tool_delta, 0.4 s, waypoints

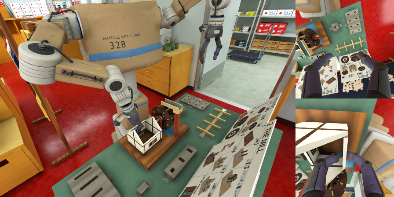R -72 501 514, 19 96 19, -71 0 71, 2, tips 0 -10 145, 0 9 146. L 286 235 690, 0 100 0, 87 0 49, 66, tips 0 42 146, 0 -41 146. Base. Camera 597, -2 55 84, 100 4 0

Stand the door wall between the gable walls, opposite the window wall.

R503500503500499500498t500514494i500480490 L500500500500500500501t500500500i500500500
